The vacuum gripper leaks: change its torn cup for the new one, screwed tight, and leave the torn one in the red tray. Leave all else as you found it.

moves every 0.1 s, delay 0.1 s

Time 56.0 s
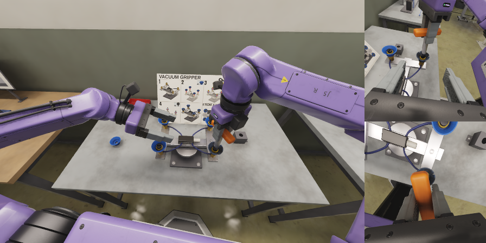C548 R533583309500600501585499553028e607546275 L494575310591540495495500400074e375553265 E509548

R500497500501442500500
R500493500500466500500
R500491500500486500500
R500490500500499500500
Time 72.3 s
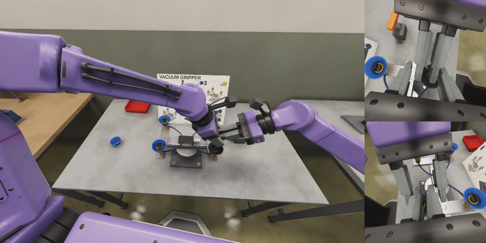C547 R532589314417555510505490599012e632574247 L535592314556583506496510401050e435512281 E509548

R506471531521501485497 L508470532521500485500
R506473530521501485500 L507471532521500485500
R506476530521501485500 L508473532521500485500
R507479531521501485500 L508476533521500484500
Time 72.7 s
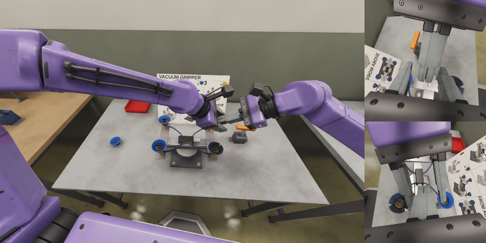C548 R534579324428565525501465594000e630569252 L538582325569568524499534406050e431511278 E509548

R507481532520501485500e492489515 L508479534521500484500
R507483532521501485500 L508480533521500484500
R507484531521501485500 L508481533520500484500
R507485531521501485500 L508482532520501485500
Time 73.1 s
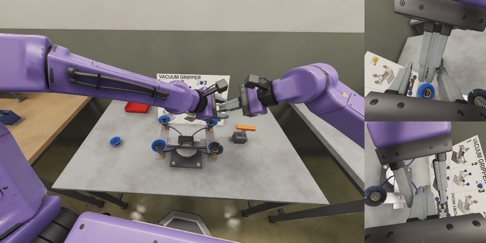C548 R536573334439568541495446584000e627565257 L540575335579549537506554416050e430512279 E509548

R508486531521501485500 L508483532520501485500e504511518
R507487532521501485500 L508484533521500484500e506513520
R507488532521501485500 L507485532521500484500e508515522
R508487532521501485500 L508485532521500484500e508519526
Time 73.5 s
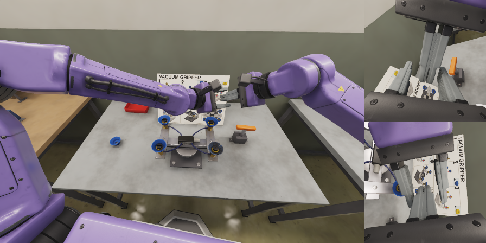C548 R538569343449567554486432572000e625561260 L543570344585529543514568428050e431515285 E509548

R508488531521501484500 L507485532521500484500e508522528
R508488531521501484500 L507485532521500484500e508525529
R507488532521501485500 L507485531521501484500e509528530
R507488532521501485500 L507485531521501485500
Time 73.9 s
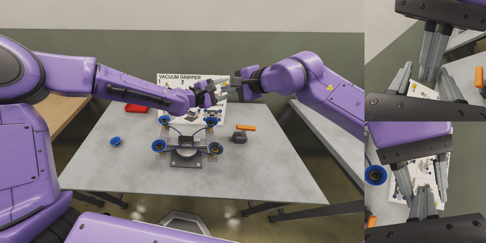C548 R541565354462560571473420553000e623559263 L545565356588501547528580446050e433521293 E509548

R508488532521501485500 L507485531520501485500
R507488531521501485500 L507486531520500485500
R507488531520501485500 L507486530520500485500
R507489528518501487500 L506488527518500486500
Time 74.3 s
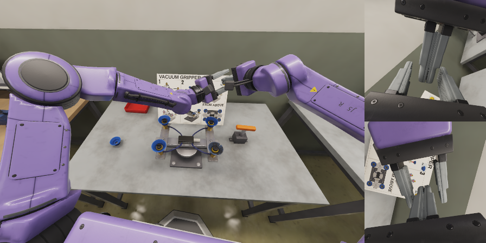C548 R543561364471548583460415535000e621557265 L548560366587477544540584464050e437531302 E509548

R506491524515501489500 L504490522515500488500
R504494515511500493500 L502493514510500492500
R502497508506500496500 L501496507
hold
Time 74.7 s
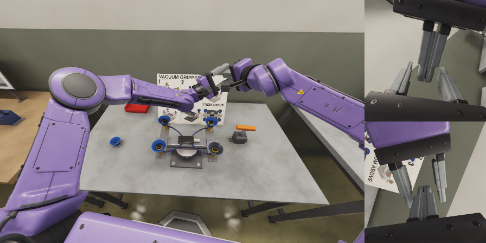C548 R545559371476537590450416522000e619557267 L549557372583460539550583477050e442540308 E509548

L500499500501500499500
hold
hold
R503495486 L489505495
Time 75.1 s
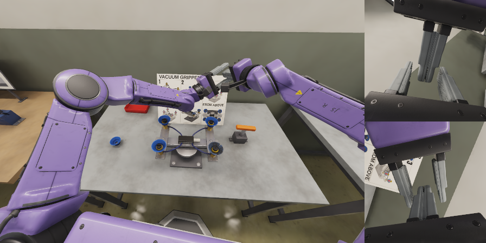C548 R545559371477536590450416521000e619557267 L549557373583459538551583479050e442541309 E509548

R507490472500501501500 L478511488
R509487457496505506500 L467515476496502503500
R508490450492510513500 L465515464492505507500
R504499452486516521500e509498484 L472511451485508512500
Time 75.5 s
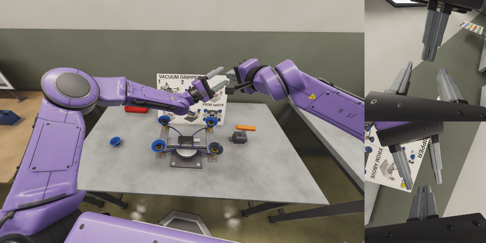C548 R547556363478537590453415523000e622557263 L543560368583461539550583477050e438540308 E509548

R501508458483522528526e503496492 L481507441479510517524
R499514464481527532500e498496501 L489503435475510520500
R498518468480530534500 L493502432473510522500
R497518469481533535500 L492502433472508522500
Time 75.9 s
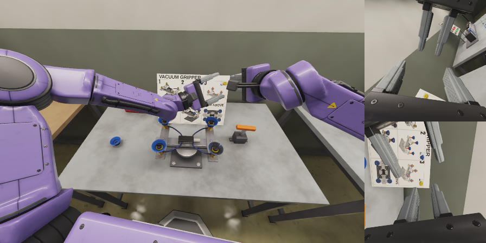C548 R548558350486547587486412545026e624555259 L537562351592483536533583455074e426529298 E509548

R496520469482535534500 L490503436472507522500e464477455
R494520470483537533500 L484506442472505521500e449502471
R493522470485538532500 L478508448472505519500e434534493
R492522471486539531500 L467510456471505514500e422568510
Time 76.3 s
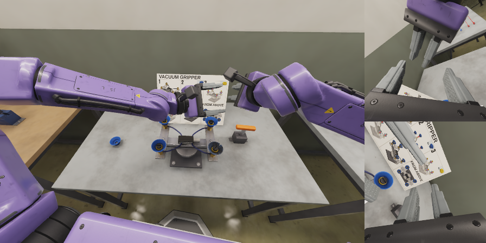C548 R547563342496558581530423557026e622553262 L534563334595511530513573433074e415519284 E509548

R491523472488541530500 L455512463470505509500
R489524472489542529500 L444515470468505506500
R489524472490543528500 L437518475467505504500
R488525472492545526500 L434520477467505504500
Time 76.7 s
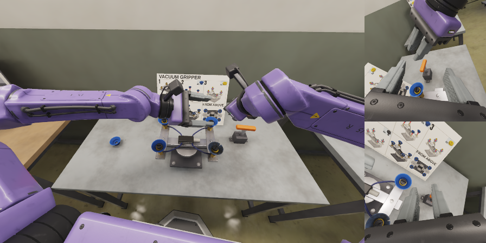C548 R544571332508571570578452540026e618551266 L521567320593531518502545411074e392541286 E509548

R488525472493546524500 L435521478467505504500
R488525472494546522500 L441519479470505505500
R487525473496547521500 L449516482474504505500
R487525474497547519500 L465511488482503504500
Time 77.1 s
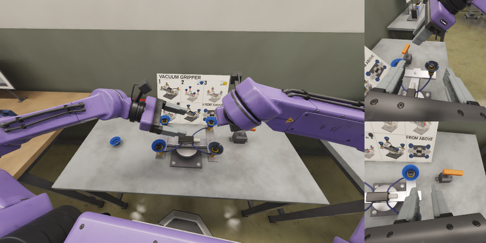C548 R540579323520579558597477499026e611549273 L501573314592538502497513401074e377560276 E509548

R487526474499548518500 L481506493
R488527475500546515500 L493502497495501501500
R489529477501543513500 L498501499
R491532482500532509500
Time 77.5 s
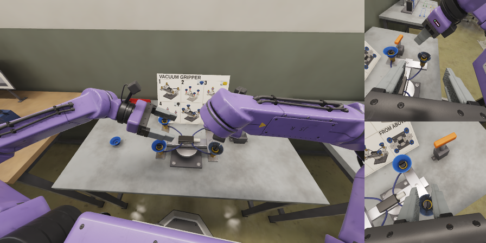C548 R536587315530585544587495451026e604549279 L495575312591540496495501400074e374565270 E509548

R494533488500520505500
R497525494500510503500
R499515497500504501500
R500506499
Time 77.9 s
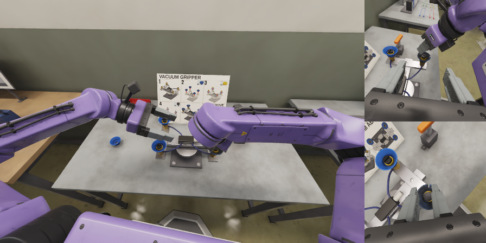C548 R534595312534586537574500433026e599553284 L494575311591540495495500400074e374565270 E509548

hold
R500500500
hold
hold
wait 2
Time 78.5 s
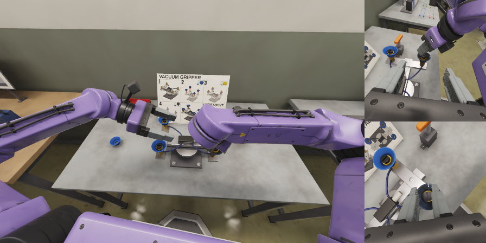C548 R534597311534587536573500432026e599554285 L494575311591540495495500400074e374565270 E509548

R501503500
R501507500
R502510500
R502512500
R502512500
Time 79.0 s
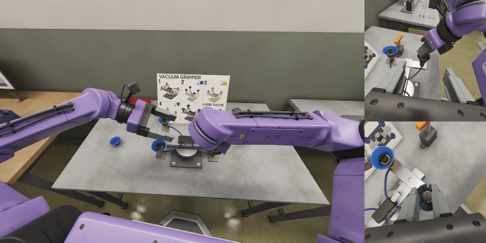C548 R535598311534587536573500432026e599555285 L494575311591540495495500400074e374565270 E509548

R501511500
R501508499
R500504499500499500500
hold
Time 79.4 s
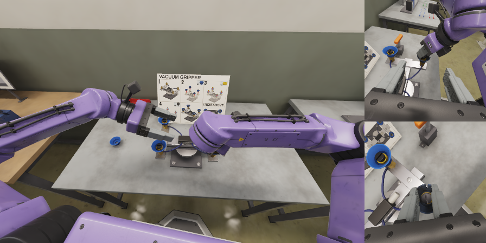C548 R535602312534587537573500432026e600557285 L494575312591540495495500400074e374566270 E509548

R500503500500499500494
hold
R501502500499500500494
hold
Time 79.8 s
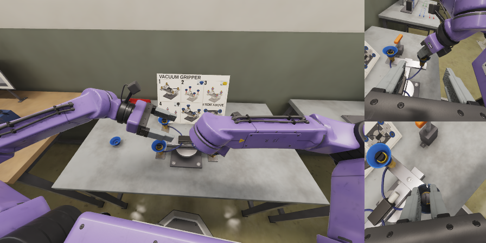C548 R535602312534586537574501432021e600558285 L494575311591540495495500400074e374565270 E509548

hold
hold
R500501500500492500500
R499501501500483500500
R498500502500471500500
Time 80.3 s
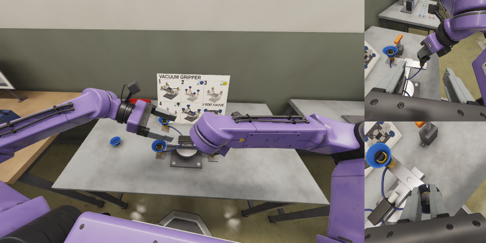C548 R535602312533587537574501433020e601558285 L494575311591540495495500400074e374566270 E509548

R497500502500462499500
R496500502500455499500
R496500501500450499500
R495500501500447499500
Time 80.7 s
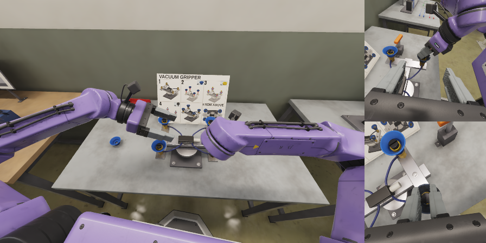C548 R534602312518587546593501463020e607562281 L494575311591540495495500400074e374565270 E509548

R495500500501445499500
R495500499501445499500
R495500498501445499500
R495500497501445499500
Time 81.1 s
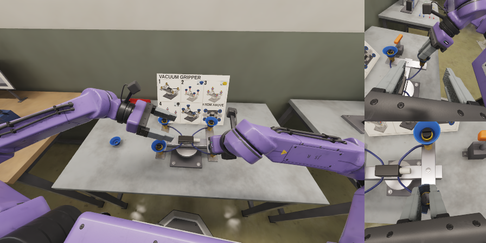C548 R532602312490587549598501519020e619570271 L494575311591540495495500400074e373566270 E509548

R496500496501445500500
R496500496501445500500
R497500495501445500500
R498501495501445500500
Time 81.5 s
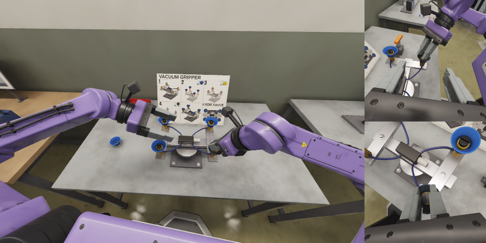C548 R531602312467587538576501565020e625575261 L494575311591540495495500400074e374565270 E509548

R499501494501445500500
R500501494501445500500e494503511
R500501494501445500500e489501519
R501501494500445500504e483498526
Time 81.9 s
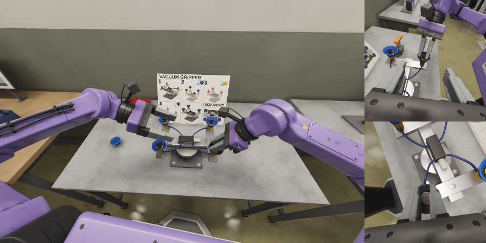C548 R530602310452586514527500596020e626576261 L494575311591540495495500400074e374565270 E509548

R502501494500445500500
R503501494500445500500
R504501495500446500500
R504501495500448500500
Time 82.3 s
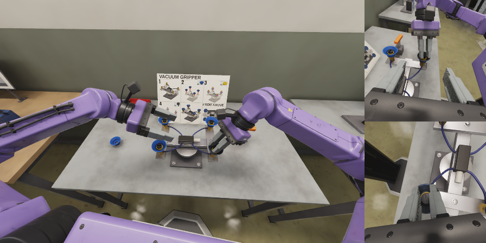C548 R530602308454587481463500593020e621574269 L494575311591540495495500400074e374565270 E509548

R504501496500452500500
R504501497500460500500
R504501498500468500500
R503501499500479500500
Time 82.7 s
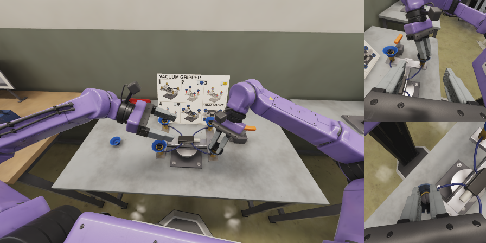C548 R531602307469587461421500561020e613569277 L494575311591540495495500400074e374565270 E509548

hold
hold
hold
hold
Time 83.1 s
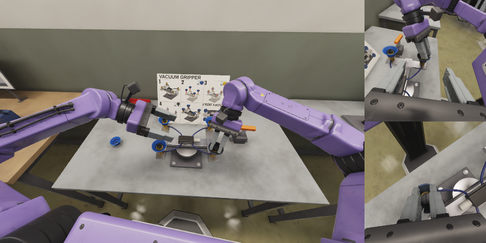C548 R532602306477587456411500546020e610566280 L494575311591540495495500400074e374566270 E509548

hold
R501501500500500500515 L503501500511505501500
R501499500500501500505 L506503500523511502500
R500494501500504501500 L508504500536517502500
R499487501501510503500 L509505500543520502500
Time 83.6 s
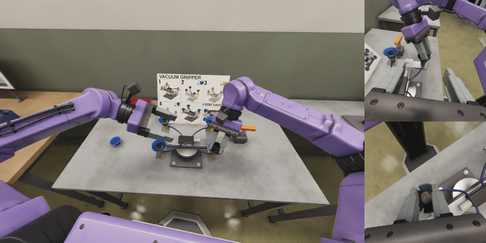C548 R532602306477587456411500546024e610566280 L495576311591541495491508401074e374565271 E509548

R498486501501520506500 L509505499547523502500
R498488501500531510500e526524476 L510505499548524503500e506496513
R499493502498538513504 L511505499548525503500
R500496503495542516500 L511505499547526503500
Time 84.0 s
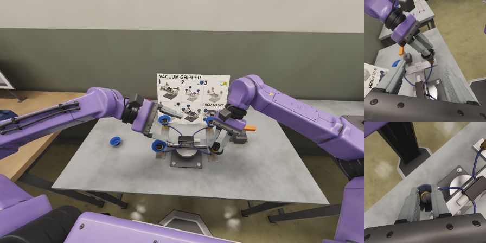C548 R531599307469586460418496557025e614568276 L497577311589545495472546416074e376563274 E509548

R500497504493543518497 L511505500547527503500
R499497504491542520500 L510505499547527503500
R499496504489541522500 L509505499546528502500
R500496504488539523500 L510505499546529502500
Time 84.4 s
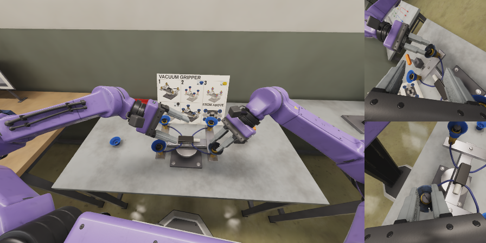C548 R531597308441577476451489586026e624578264 L500579311586551495452578460074e378561279 E509548

R501496504487534522500 L510505499545530503500
R502497504488529520500 L510506499545530503500e510499515
R501498503491519515500 L510505499545530503500e510501515
L509506500544531503500
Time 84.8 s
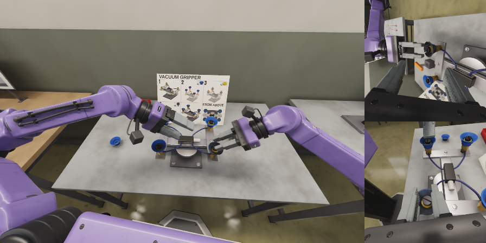C548 R531596309417556499495496600026e631583249 L504580311582556495446581525074e381560283 E509548

L509505500544532503500
L509505500543533503500
L510505500543533503500
L510505499542534503500
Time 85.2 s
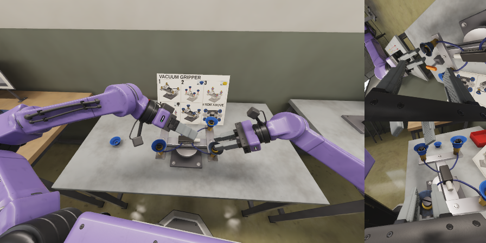C548 R531596310413550504505500600026e632583244 L507582311579561496461555574074e384560287 E509548

L510505499542534503500
L510505499541535503500e512503515
L510505500541536503500e513505516
L510505499540536503500
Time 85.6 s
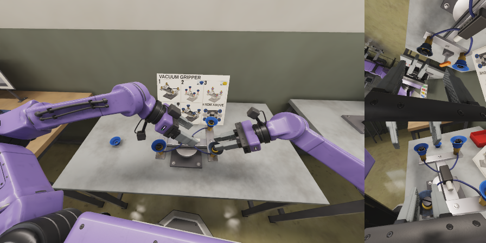C548 R531596310413550504505500600026e632583244 L510584311575566496493513599074e388560292 E509548

L510505499539537503500
L510505499539537503500
L510505499538538503500
L509505500538538503500
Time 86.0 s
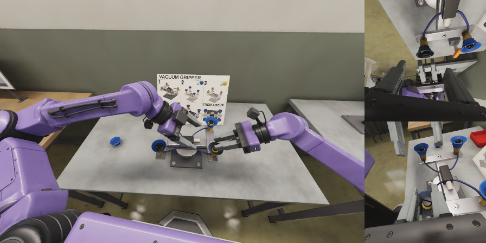C548 R531596310413550504505500600026e632583244 L513585310571570496532472590074e393561297 E509548

L509505500538539503500e516507514
L509505499537540503500e517508514
L510505499536540503500e517508514
L510505499536541503500e519509514
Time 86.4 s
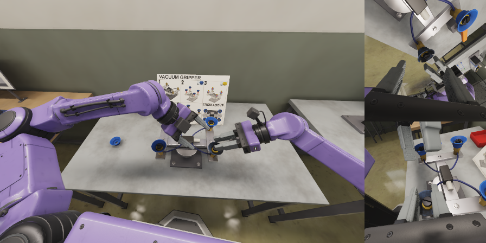C548 R531596310413550504505500600026e632583244 L516587310567574496565444552074e398563301 E509548

L510505499535541503500
L509505499535542503500
L509505500534542504500
L509505500533542504500
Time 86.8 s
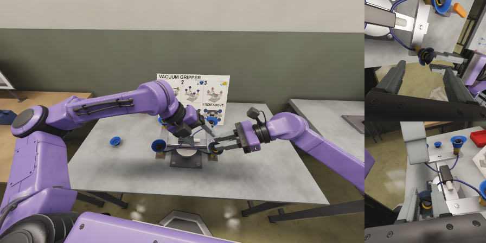C548 R531596310413550504505500600026e632583244 L519588310563577497577437503074e403565305 E509548

L510505499532543504500e520509512
L510504499532543503500e521510511
L510504499531544503500e522512511
L509504500531545503500
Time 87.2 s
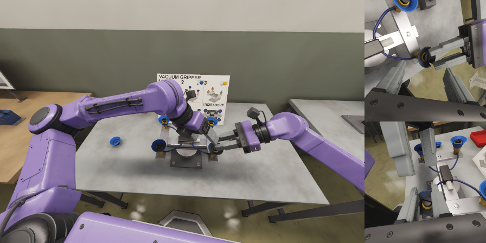C548 R531596310413550504505500600026e632583244 L522590310558581497568449447074e409567309 E509548

L509505500530545504500
L509505499529545504500
L509505499526542503500e519508507
L508504499523537503500e517508506
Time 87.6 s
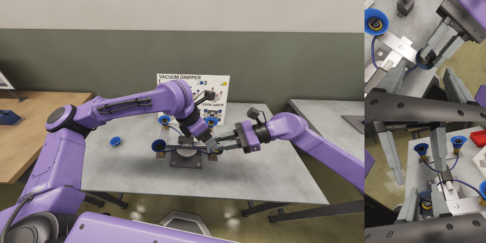C548 R531596310413550504505500600026e632583244 L525592310554584497534476409074e416570312 E509548

L505503500515526502500e512507504
R500499500 L503501500e508506503
Re500501499 Le503503500
hold
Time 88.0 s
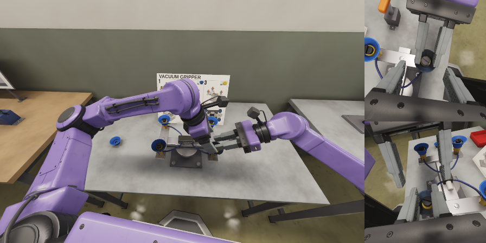C548 R531595309413550504505500600026e632583244 L527592310550587497497499400074e420572313 E509548

L500501499501500500500
L500500500
hold
hold
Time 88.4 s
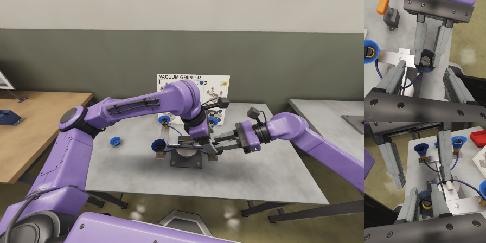C548 R531596309413550504505500600026e632584244 L527593310550587497495500400074e421573314 E509548

hold
R500503499 L504508499500500500496
R500507499 L509515499
R500510499 L513523498499500500496
R500511499500501500500 L515525498
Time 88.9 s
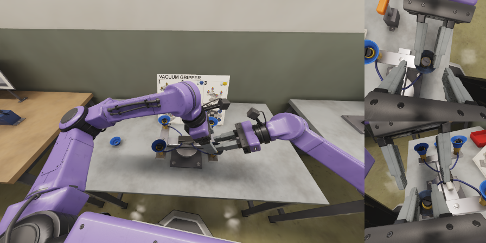C548 R531596309413550504505500600026e632584244 L528594310549587498495501400070e421573314 E509548

R500511499 L515526498
R500511499 L514524498500499499500e510517502
Re500500499 L510517498e507513501
L506510499
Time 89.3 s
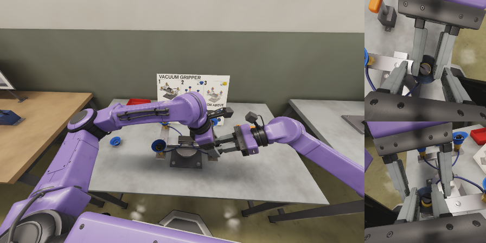C548 R531600309413550505505500600026e632584243 L533602309549587497495500400066e425577315 E509548

L502503500500500499503
R500502500500500499496 L500501500500500500496
L499500500500500500496
R500501500500500500496 L500500500500500500496
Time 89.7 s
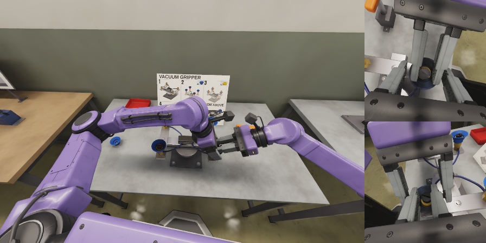C548 R531601309413550505506500600024e632584243 L534605309550586497495500400069e426579315 E509548

R500500500500500500500
hold
hold
R500500500500500500496
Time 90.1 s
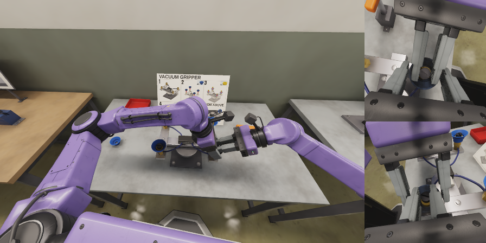C548 R531601309414550505506500600020e632584243 L534605309550586497495500400062e426579315 E509548

L500500500500500500496
hold
L500500500500500500496
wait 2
R500495500 L500495500
R500490500 L500491500
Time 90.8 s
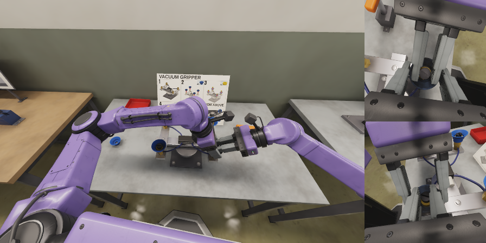C548 R531601309414550505506500600020e632584243 L534605309550586497495500400057e426579315 E509548

R500485500 L500485500
R500482499 L500482500
R500483499 L500482500
R500484500 L500484500
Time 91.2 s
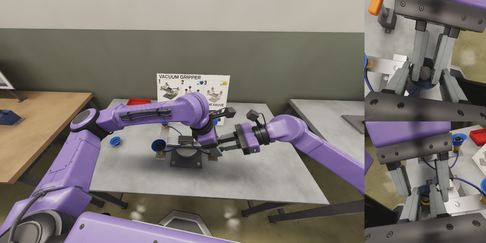C548 R531597309414550505506500600020e632583243 L534601309550586498495500400057e426577315 E509548

hold
R500494500
hold
hold
